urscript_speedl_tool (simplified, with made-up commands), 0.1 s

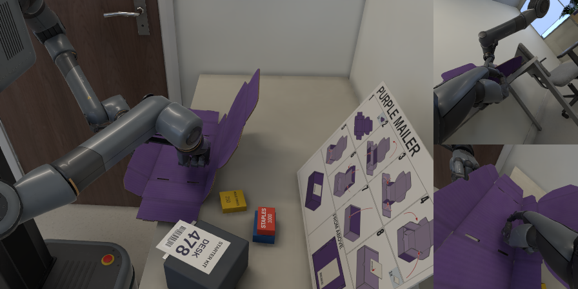R -76 598 694, -3 100 -8, 24 8 97, 0, tips 35 77 95, 30 118 115, 6 41 65, -13 38 59. L -230 649 819, 38 72 -58, -41 70 59, 0, tips 35 -77 95, 30 -110 121, 6 -40 64, -13 -38 59. Base. Camera 1394, -1 59 81, 100 2 0

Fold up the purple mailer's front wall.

right: speedl(in_tool([0.000, 0.000, 0.000, 0.00, 0.00, 0.00]), a=5)
right: rq_move(255)
right: set_thumb([0.000, 0.000, 0.000])
right: set_index([0.000, 0.000, 0.000])
right: set_middle([0.000, 0.000, 0.000])
right: set_ring([0.000, 0.000, 0.000])
left: speedl(in_tool([-0.019, -0.074, -0.093, -0.62, -0.14, -0.17]), a=5)
left: rq_move(255)
left: set_thumb([0.000, 0.000, 0.000])
left: set_index([0.000, 0.000, 0.000])
left: set_middle([0.000, 0.000, 0.000])
left: set_ring([0.000, 0.000, 0.000])
set_base([0.000, 0.000, 0.00])
